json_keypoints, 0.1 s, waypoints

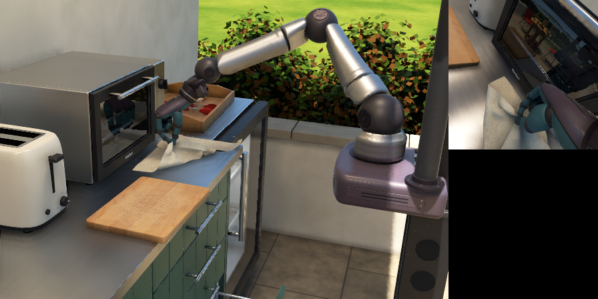R 654 0 967, 1 1 -100, 89 45 1, 0, tips 16 32 126, 20 44 117, 6 43 74, -10 40 66, -21 39 60. Camera 30 1467 1535, 27 -90 -35, -95 -30 3
{"arm": {"points": [652.3, -1.2, 1087.1, 644.7, -4.9, 967.0, 662.5, 4.2, 967.3], "thumb": [15.9, 32.4, 125.7], "index": [20.4, 44.1, 117.2], "middle": [6.4, 43.5, 74.4], "ring": [-9.8, 40.2, 66.4], "little": [-20.9, 39.4, 59.6]}}

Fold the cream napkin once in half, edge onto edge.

{"arm": {"points": [636.4, 29.9, 1089.6, 629.3, 23.9, 969.5, 644.4, 37.1, 969.6], "thumb": [17.9, 42.5, 123.0], "index": [20.2, 41.6, 116.1], "middle": [5.6, 43.5, 74.2], "ring": [-9.8, 40.3, 67.0], "little": [-20.7, 39.5, 59.7]}}
